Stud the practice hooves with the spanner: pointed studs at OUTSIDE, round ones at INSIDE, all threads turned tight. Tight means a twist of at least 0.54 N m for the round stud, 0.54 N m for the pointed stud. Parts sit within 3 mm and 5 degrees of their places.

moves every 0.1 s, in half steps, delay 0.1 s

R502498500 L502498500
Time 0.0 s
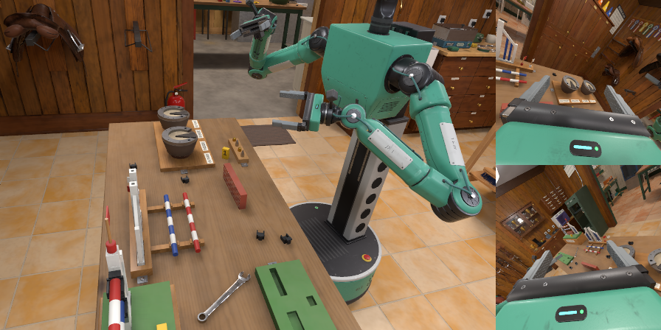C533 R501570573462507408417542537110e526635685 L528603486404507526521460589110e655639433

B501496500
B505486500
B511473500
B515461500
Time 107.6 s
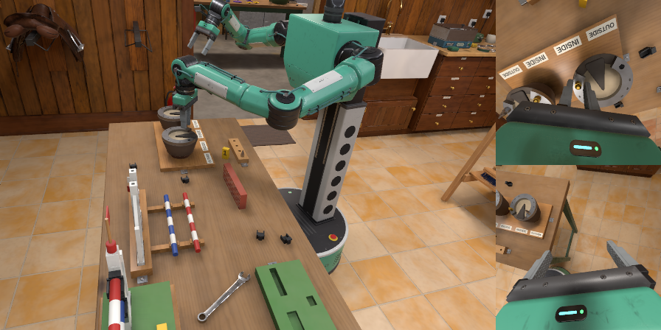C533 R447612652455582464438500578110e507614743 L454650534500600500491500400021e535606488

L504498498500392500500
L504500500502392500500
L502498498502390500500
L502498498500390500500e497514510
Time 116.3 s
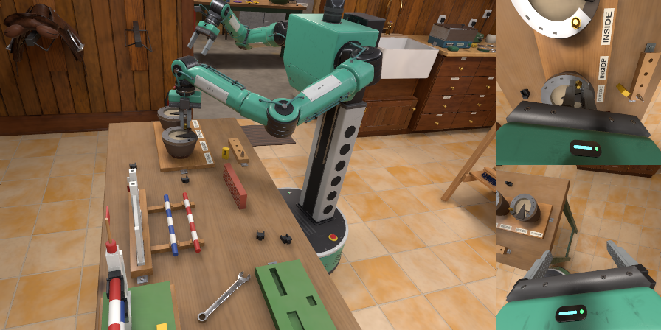C533 R447612652455582464438500578110e507614743 L453650534500600500599500486012e535612491

L506498499500610500500e497478494
L506498499500610500500
L506498499498610498500
L506498499498610498500
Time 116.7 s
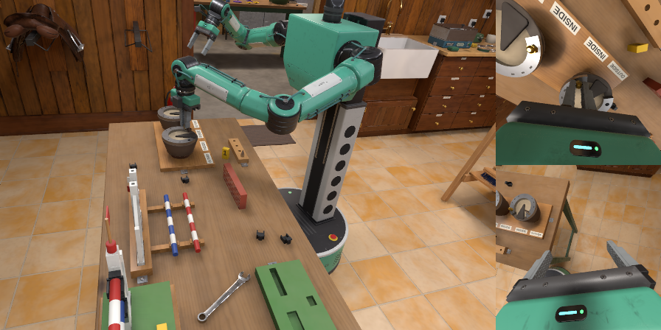C533 R447612652455582464438500578110e507614743 L453650534500600501556501417012e535608489

L506498499498610500500e496482498
L506498499500610500500
L506498499498610500500
L506498499498610500500e496484500
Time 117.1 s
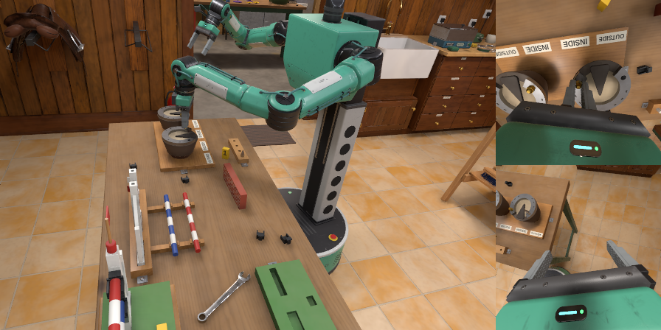C533 R447612652455582464438500578110e507614743 L453650534499600500476500403012e535605488

L506498497498610498500
L506498497498610500500
L506498497498610500500e498484498
L506498497498610500500
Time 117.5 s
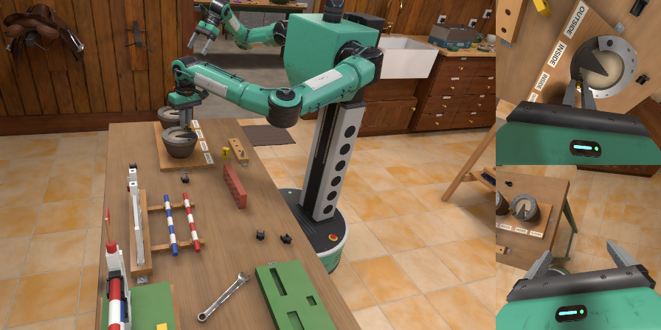C533 R447612652455582464438500578110e507614743 L453650534500600501412500453012e534602487

L506498497498610500500
L504498496498610500500
L504498496498610500500e496486502
L504498496498610500500
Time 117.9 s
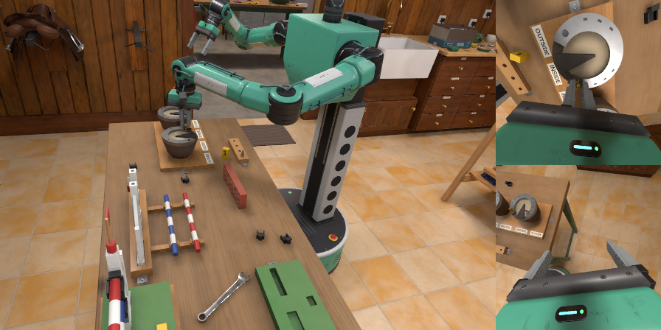C533 R448612652455582464438500578110e507614743 L453650534500600501406500533012e534599487

L504498496498610500500
L504498496498610500500
L504498496498610500500e496486502
L504498496500610500500
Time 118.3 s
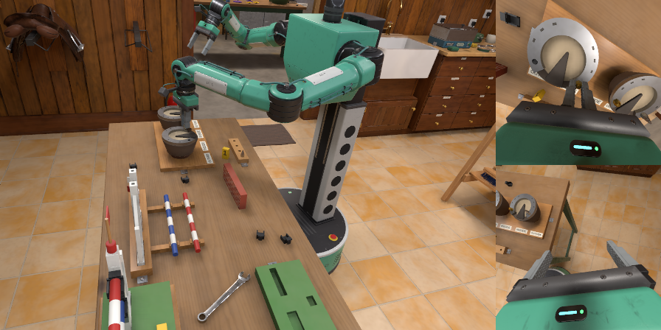C533 R447612652455582464438500578110e507614743 L453650534500600500462500592012e534597486

L502498498500608500500
L502498498498590502500
L502498498500566502510
L502498498500534500509
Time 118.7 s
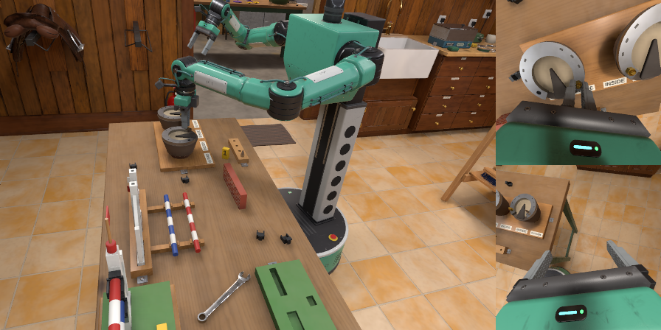C533 R448611652455582464438500578110e507614743 L454650534500600500528500596017e534596486

L504498498500510500500
L504498500
hold
hold
hold
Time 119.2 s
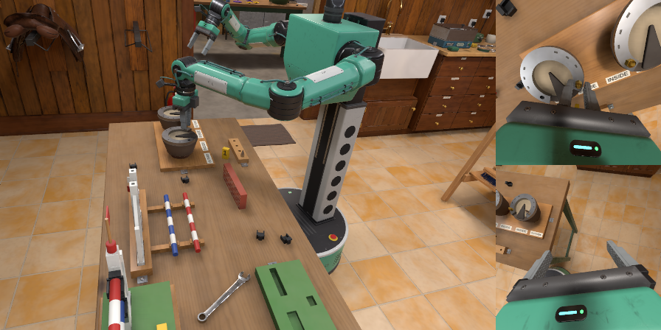C533 R447612652455582464438500578110e507614743 L454650534500600500532500595021e534596486

L502498498500454500500e498500504
L502498498500408500500
L502498500500392500500
L504498500500390500500e498504504
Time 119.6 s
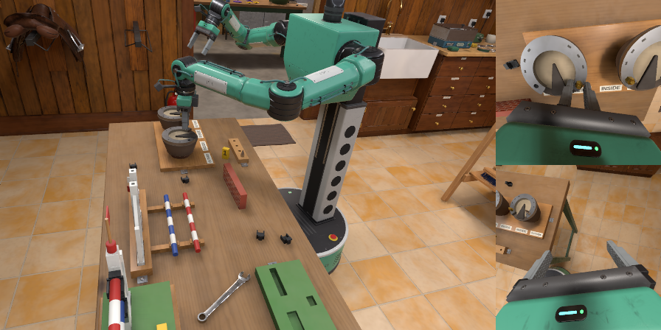C533 R448612652455582464438500578110e507614743 L453650534500600500477500597021e534597486

L504498498500392500500
L502498498502392500500
L502500500502392500500
L504498500500392500500e495504506
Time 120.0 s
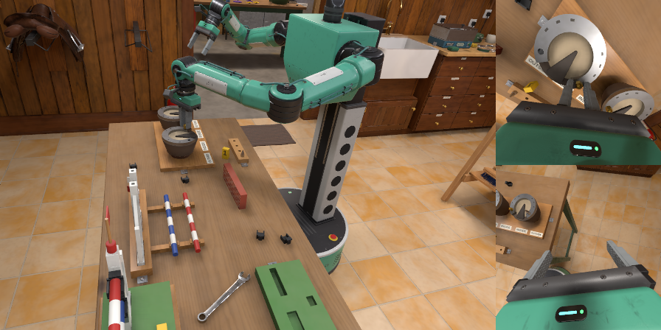C533 R448612652455582464438500578110e507614743 L453650534500600501413500549021e534599487

L504498500500390500500
L502498498500390500500
L502498498500392500500
L502498498500392500500
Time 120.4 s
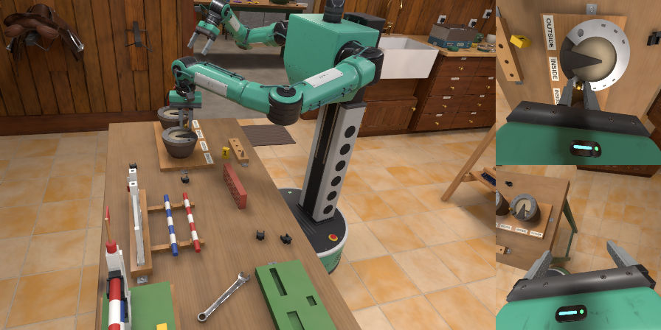C533 R447612652455582464438500578110e507614743 L453650534500600500405500467021e534601487

L504500500502392500500e497510506
L502498498502392500500
L504498498500392500500
L504498500500392500500
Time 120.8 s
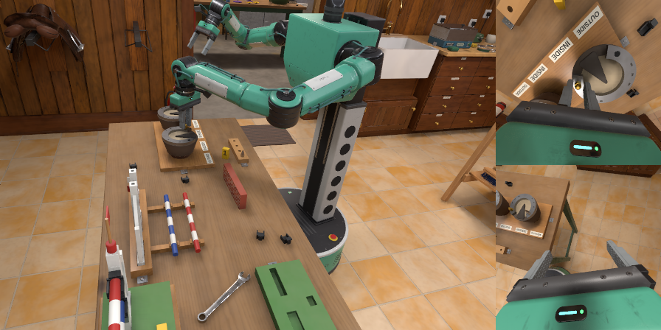C533 R448612652455582464438500578110e507614743 L454650534500600500461500408021e535604488

L502498498500392500500e497508506
L502498498502390500500
L502498498502392500500
L504498498500392500500
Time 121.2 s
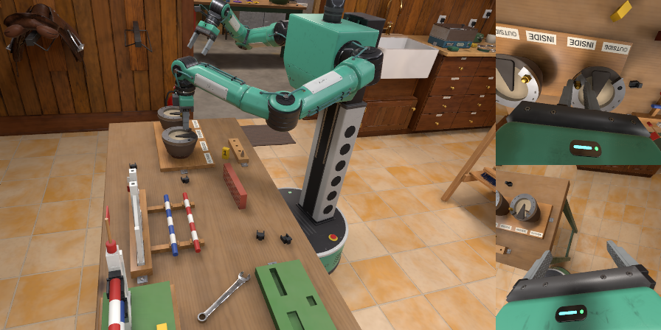C533 R447612652455582464438500578110e507614743 L453650534500600501542500409021e535607489

L504498498500390500500e497516510
L504498500500392500500
L502500500500392500500e497514510
L502500500502396500500
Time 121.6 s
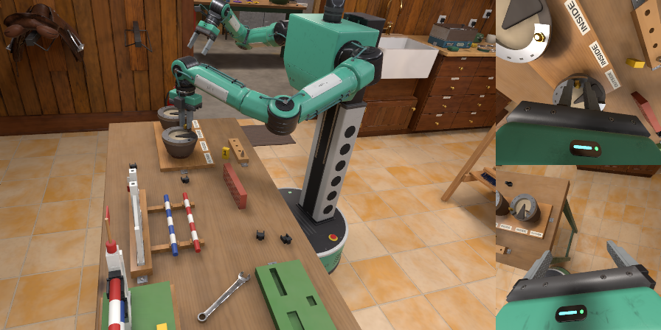C533 R448612652455582464438500578110e507614743 L454650534500600500595500470021e535611490

L502496498502414500500
L504498498500436500500
L504498500500466500500
L502498500500490500500
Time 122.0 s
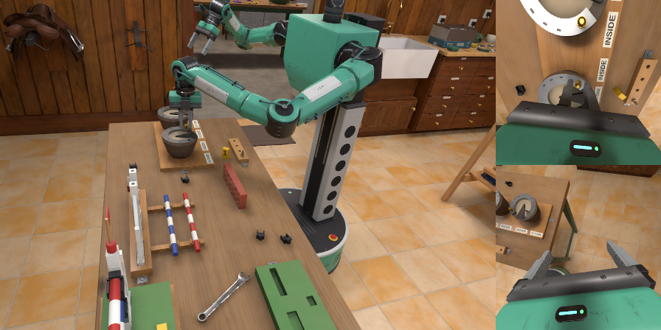C533 R447612652455582464438500578110e507614743 L454650534500600501598499519021e535614491

L502498498
L502498498500500502479
hold
hold
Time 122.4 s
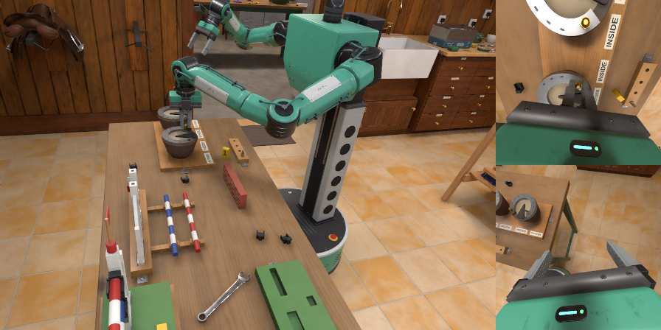C533 R447612652455582464438500578110e507614743 L453650534500600501598500520013e535614491

hold
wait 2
L504498498500546500500
L504498500500594500500e497478494
L504498500498608500500
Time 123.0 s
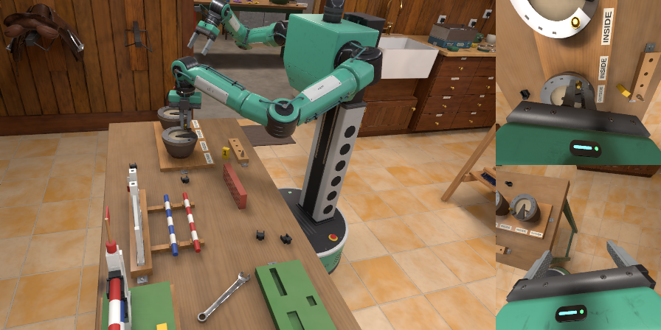C533 R447612652455582464438500578110e507614743 L453650534500600501599500485012e535612490

L506498501498610500500
L506498501500610500500
L506498499500610498500e498480496
L506498499498610500500
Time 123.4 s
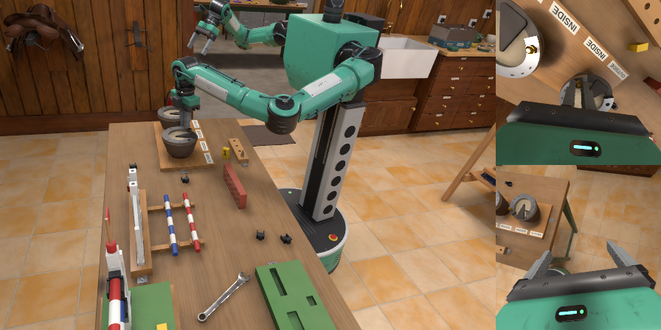C533 R447612652455582464438500578110e507614743 L453650534500600501555501416012e535608489

L506498499498608500500
L506498499498608498500
L506498499498610498500e496482500
L506498499498610500500
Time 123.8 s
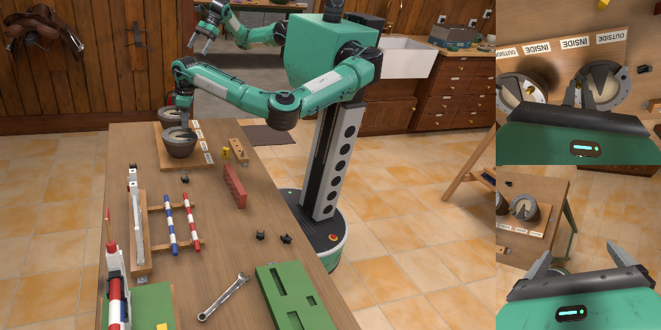C533 R447612652455582464438500578110e507614743 L453650534500600501475500403012e534604488

L506498497498608500500
L506498497498608500500
L506498497498610500500e496484500
L506498497498610500500
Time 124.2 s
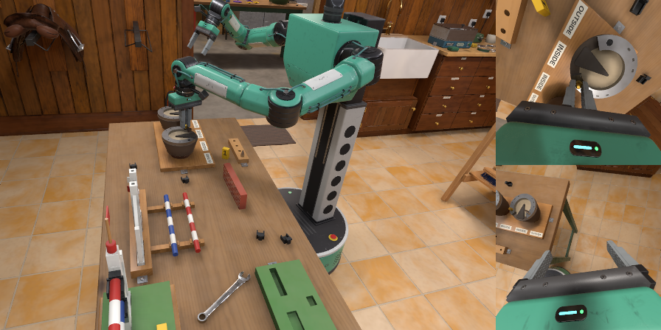C533 R447612652455582464438500578110e507614743 L453650534500600501411500453012e534602487

L506498497498610500500
L504498496498610500500
L504498496498610500500e496486502
L504498496498608500500
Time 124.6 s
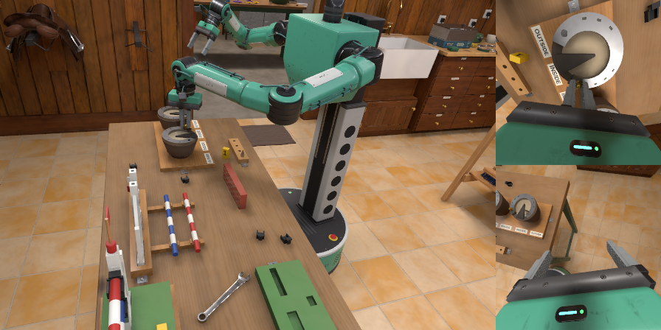C533 R448612652455582464438500578110e507614743 L453651534500600501406500535012e534599487

L504498496498608500500
L504498496498610500500
L502498496498610502500e496486502
L502498496498610502500
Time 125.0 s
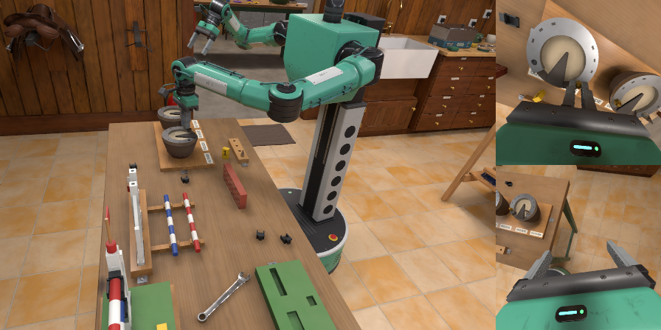C533 R447611652455582464438500578110e507614743 L454651534500600501463500593012e534597486

L502498498500604500500
L502498498500586500500
L502498498500562502510
L502498498500532502509
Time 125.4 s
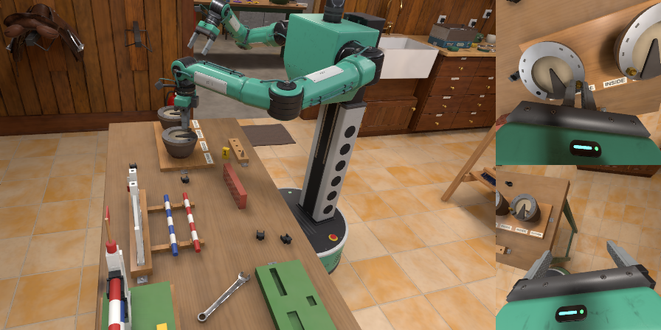C533 R447612652455582464438500578110e507614743 L454651534500600501527499596021e534596486

L502498498500510500500
hold
L504498500
hold
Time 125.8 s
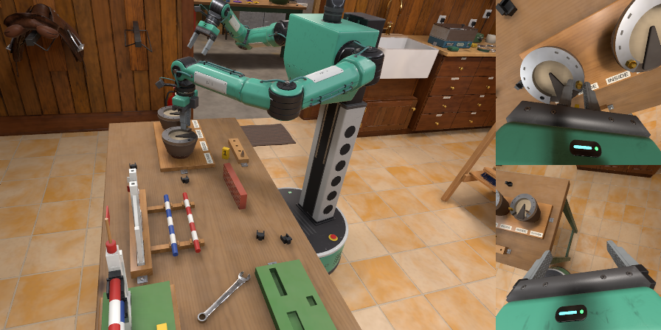C533 R447612652455582464438500578110e507614743 L454651534500600501532499595021e534596486

hold
hold
L502498500500454500500e498500504
L502498500500408500500
L502498498500392500500
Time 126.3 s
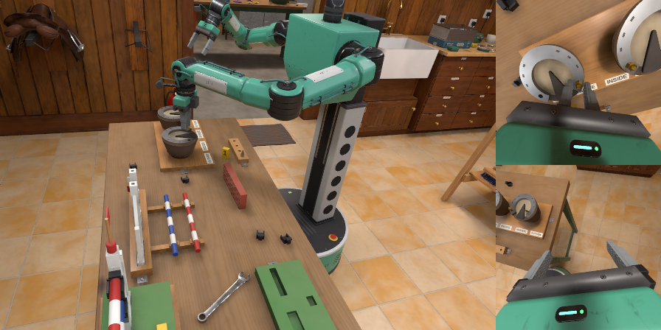C533 R447612652455582464438500578110e507614743 L453651534500600500508499600021e534597486

L502498498500392500500e498504504
L504498500500392500500
L504498500500390500500
L502498500502392500500
